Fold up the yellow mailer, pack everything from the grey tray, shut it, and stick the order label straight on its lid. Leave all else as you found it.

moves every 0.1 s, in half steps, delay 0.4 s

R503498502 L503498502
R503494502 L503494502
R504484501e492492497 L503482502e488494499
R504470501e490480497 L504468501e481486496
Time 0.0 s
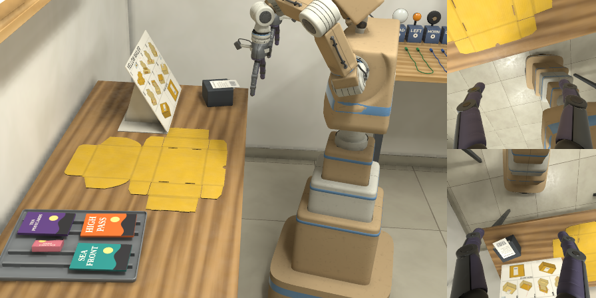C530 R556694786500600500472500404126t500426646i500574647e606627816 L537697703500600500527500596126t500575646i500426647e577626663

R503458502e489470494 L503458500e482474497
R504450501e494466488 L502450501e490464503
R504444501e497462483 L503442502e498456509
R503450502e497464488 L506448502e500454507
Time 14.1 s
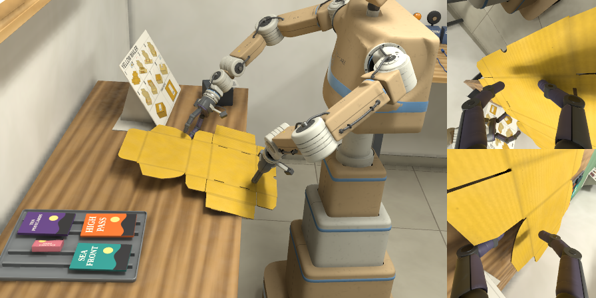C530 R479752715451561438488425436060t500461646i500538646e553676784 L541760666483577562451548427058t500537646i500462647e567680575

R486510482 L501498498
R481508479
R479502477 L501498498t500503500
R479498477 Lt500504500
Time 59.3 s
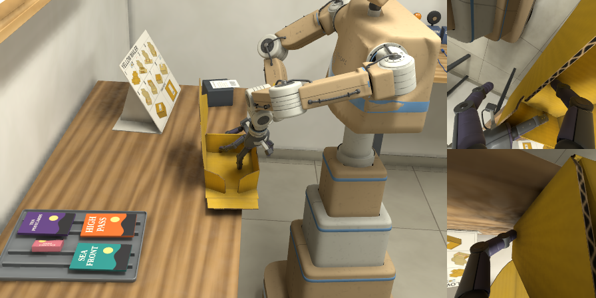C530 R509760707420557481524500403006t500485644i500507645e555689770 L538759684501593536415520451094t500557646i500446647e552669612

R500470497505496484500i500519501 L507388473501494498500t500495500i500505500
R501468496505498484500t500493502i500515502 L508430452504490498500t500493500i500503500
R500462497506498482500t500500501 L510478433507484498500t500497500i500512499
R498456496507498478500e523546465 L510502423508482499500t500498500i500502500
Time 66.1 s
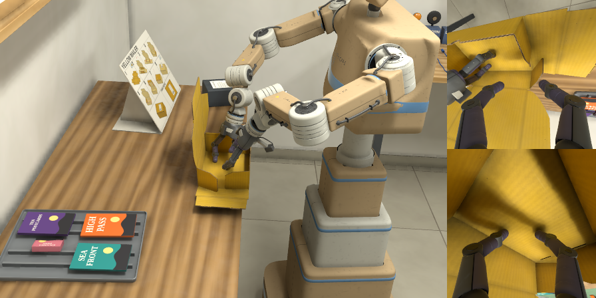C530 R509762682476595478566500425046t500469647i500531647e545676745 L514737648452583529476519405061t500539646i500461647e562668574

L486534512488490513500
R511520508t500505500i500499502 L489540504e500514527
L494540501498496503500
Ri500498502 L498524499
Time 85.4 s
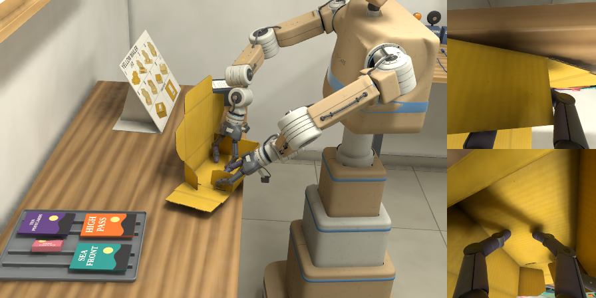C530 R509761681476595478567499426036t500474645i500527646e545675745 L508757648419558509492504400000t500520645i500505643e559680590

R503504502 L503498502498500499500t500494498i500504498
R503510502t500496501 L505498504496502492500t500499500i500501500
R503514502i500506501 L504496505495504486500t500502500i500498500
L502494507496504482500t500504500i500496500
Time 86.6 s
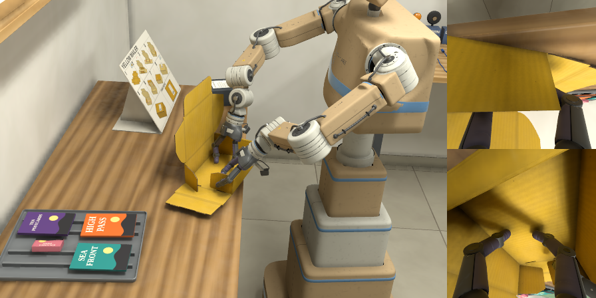C530 R509762681476594478567500426037t500473646i500527646e545676744 L509757649434574509488501401033t500533646i500484646e565687586

Ri500509503 L502498501t500497500
Lt500497500
Rt500493502 L500498500500500500500t500497500
Lt500497500
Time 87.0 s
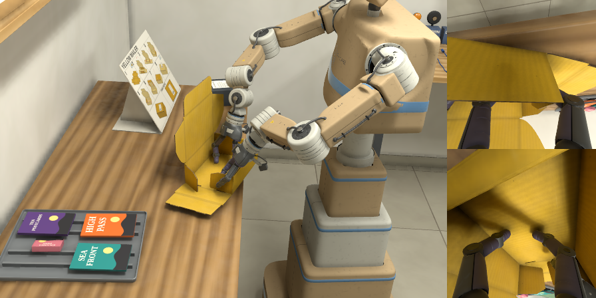C530 R509762681476594478567500426037t500473645i500527646e545676744 L509757650443582508485499401039t500536646i500480647e566690590

R503512502i500510503
Rt500493502 Lt500497500
Ri500511503
Lt500498499
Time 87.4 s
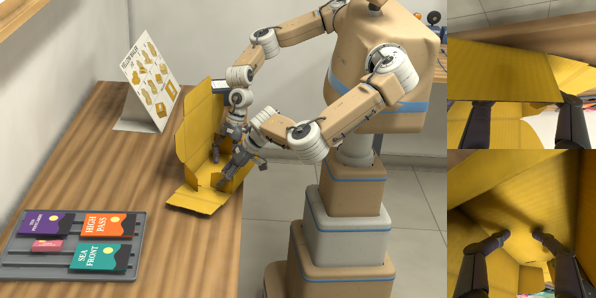C530 R510762681476594478567500426037t500472646i500526646e545676744 L509757650444582508485499401037t500533646i500480647e565690590

Rt500492502i500512502 Li500505500
L503498500501500498500t500499500
L502500497500498497500t500500501i500505500
Ri500513502 L504500495500498497500i500506500
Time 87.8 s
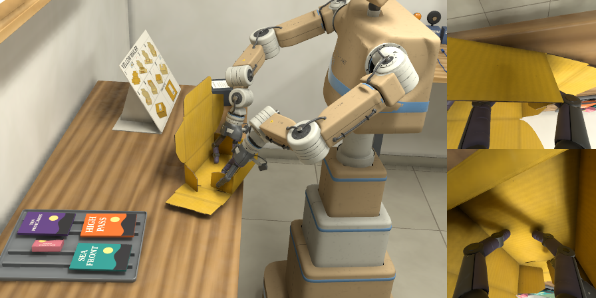C530 R510762681476594478567500426037t500472646i500526647e545676744 L509757650444582507485499401035t500531646i500480647e565690590

L504502495500498497500t500501500i500505500
R503512502501500498500t500492502 L504502495501498496500i500506500
L502500497i500506500
L502500497500498497500i500506500
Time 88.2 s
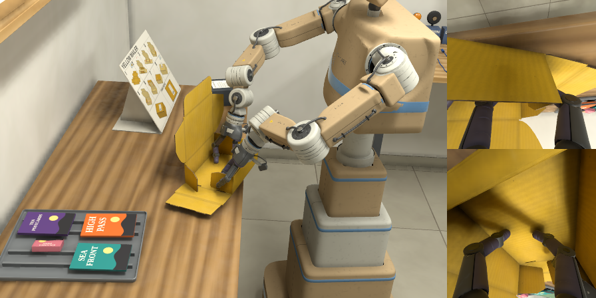C530 R509762681476594478567500426039t500472646i500527646e545676744 L509758649445583507486499401030t500531646i500484647e565690590

L504500495i500506500
Ri500509502 L504496498500498500500t500492498i500509495
Rt500493501i500508502 L503494500500500503500t500481495i500522486
L502492501501500506500t500470489i500533474
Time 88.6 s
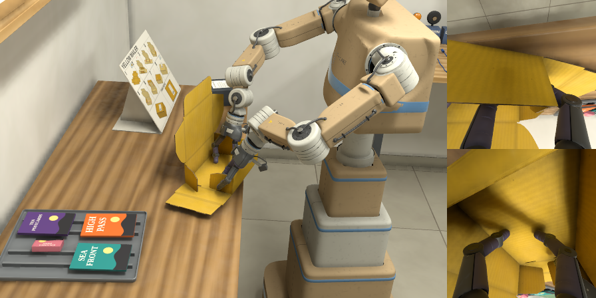C530 R509762681476595478567500426042t500471646i500530647e545676744 L509758648447584507487500401025t500533646i500491647e566690590

Ri500507502 L502490501501500506500t500472488i500531475
L502490501501500506500t500476490i500524483
Ri500507502 L502488504t500473487i500528478
L502488504501500506500
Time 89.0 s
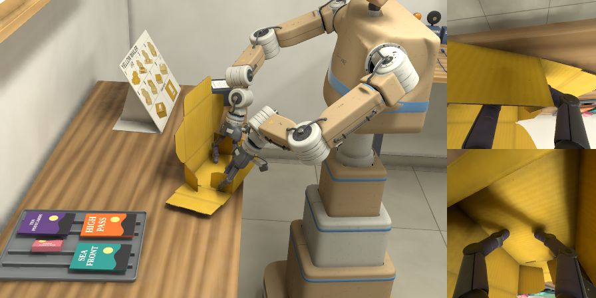C530 R509762681476595478567500426043t500471646i500530647e545676744 L510758648445584507488500401000t500522644i500506639e566690589

Rt500495501i500507502 L501488506t500472486i500529476
Ri500506502 L501488506
hold
Rt500496501
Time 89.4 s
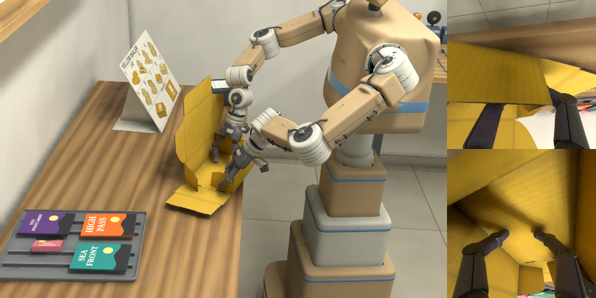C530 R509762681476595478567500426043t500470646i500529647e545676744 L510758647443582507488500401000t500522644i500507640e567690588

hold
L501490506500498503500t500473488i500527478
Rt500497501i500505502 L501490506502500514500t500479492i500521485
R504514505 L504490505503500527500t500483494i500516489e497480478
L506492502504498535500t500485495i500513492e483464483
Rt500498502 L507492500504498538500t500488496i500510494
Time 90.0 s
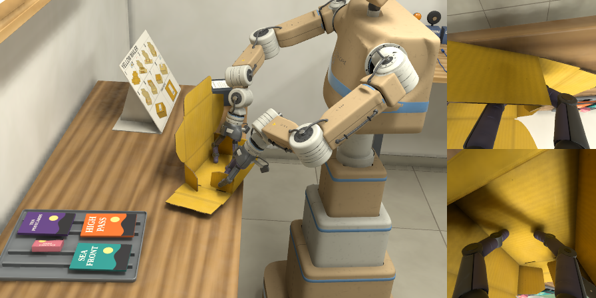C530 R510762681476595478567499426043t500470646i500529647e545676744 L510757647442581507488500401000t500522644i500508641e567690587

Rt500499501 L505494496505500534500t500489496i500508494
Ri500504502 L504496495504500528500t500490496i500508494
Ri500503502 L504506495500500520500i500507495
Rt500498501 L504520495498502513500t500489497i500509496e492508534
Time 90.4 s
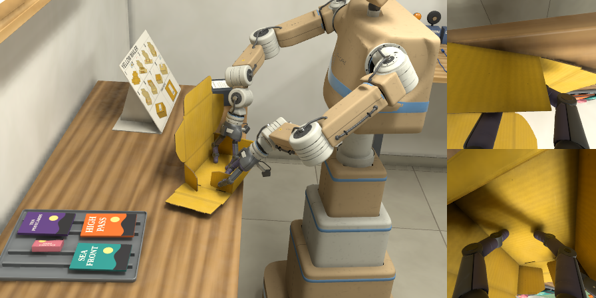C530 R509762681476595478567499426043t500470646i500529647e545676744 L510757647431571508488500401000t500522645i500508642e566686584

Ri500502502 L506532495497502510500t500490497i500508496e500520530
L508542496i500508497e501526536
Rt500499501i500502502 L508544496e500522537
L509544494493506510500i500507497e496518542
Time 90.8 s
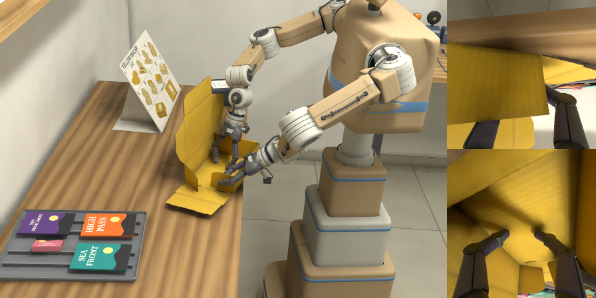C530 R509762681476595478567499426042t500471646i500530647e545676744 L510756647418557510489502401000t500522645i500507641e560680590

Rt500499500i500501501 L509542494
R501500498500500500500t500499500 L500498500500500500500
R501500498 L499498502
Ri500497500
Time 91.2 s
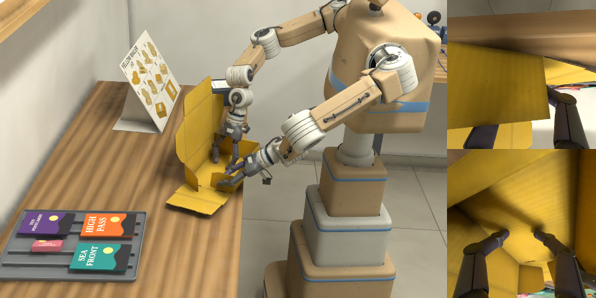C530 R510762681476594477567499426042t500471647i500529647e545676744 L509757647418557510491504401000t500522645i500507642e561682589

Rt500501500i500499500
Ri500499500
R503500502
Ri500499499 L502502504
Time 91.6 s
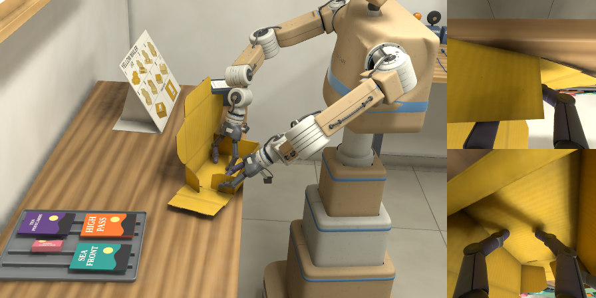C530 R509762681477594477567499426043t500471647i500530648e545676744 L509757646421561509494507400000t500520645i500505643e563683585

Rt500501499 L502510504
Ri500499499 L503514502
hold
hold
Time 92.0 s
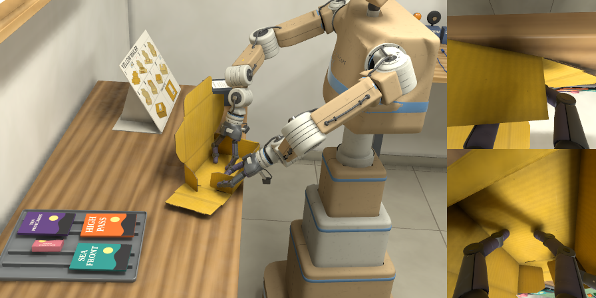C530 R509761681476594477567499426042t500471647i500529648e545676744 L509757646419558510492506401000t500521645i500506643e562682587

R502506501 L505512504495504496500t500493498i500507496
R502512501 L505510504491504488500t500497499i500503499
R502514501 L505508504492504484500t500501500i500499500
L504506505495504484500t500503500i500497500
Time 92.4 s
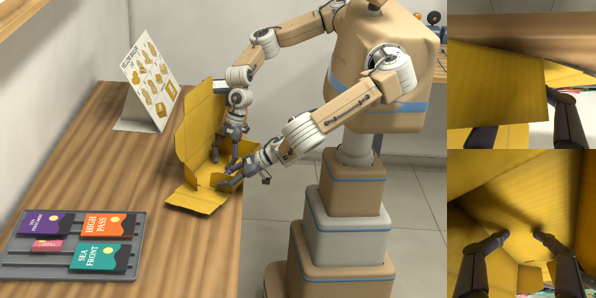C530 R509762681476594477567499426040t500471646i500528647e545676744 L509757647419558511492507401000t500521645i500506643e562682588

Rt500501501 L502502504493504482500t500504500i500495500
L502498501493504482500t500509500i500476502
Ri500499502 L500494500494504481500t500509500i500473503
Rt500500502 L500494500494502481500t500508500i500480503
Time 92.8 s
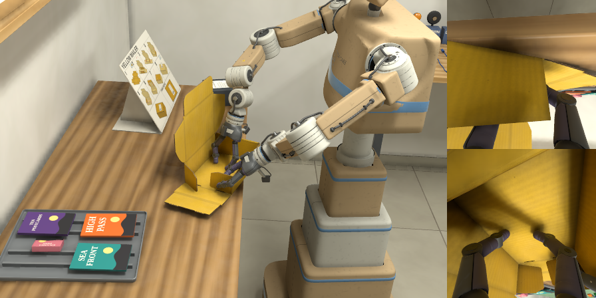C530 R509762681476594477567499426040t500471645i500528646e545676744 L509758647426567510490504401001t500523645i500505643e566686584

L500496500494502481500t500505500
L499496502496502482500
hold
L502498501498500496500t500499501
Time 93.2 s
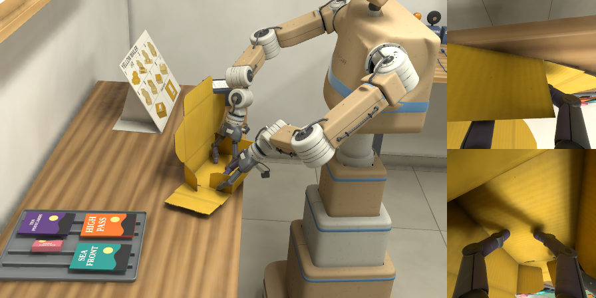C530 R509762681476594478567500426040t500472645i500529646e545676744 L509759648435576509488501401026t500531646i500489645e568690584

Lt500498501
Lt500497500
Lt500497500
Lt500497500
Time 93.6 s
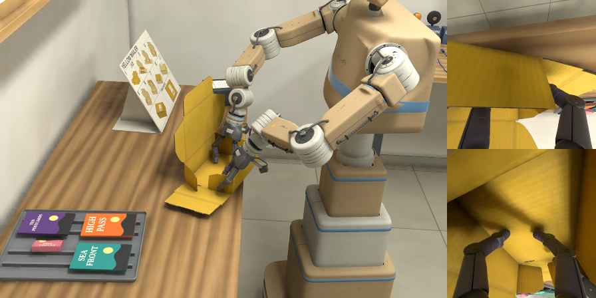C530 R509762681476594478567500426040t500472646i500528647e545676744 L510759648444583508486500401040t500537646i500480646e567691588

Rt500499501 L500498500t500497500
Lt500497500
L500498500
hold
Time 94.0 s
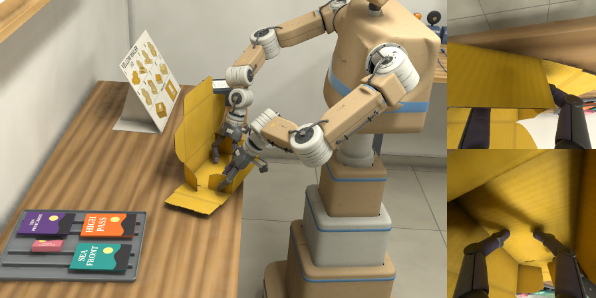C530 R509762681476594478567500426040t500472646i500528647e545676744 L510759648445583507486499401039t500535646i500480646e567691589

Lt500498499
hold
hold
Li500501501
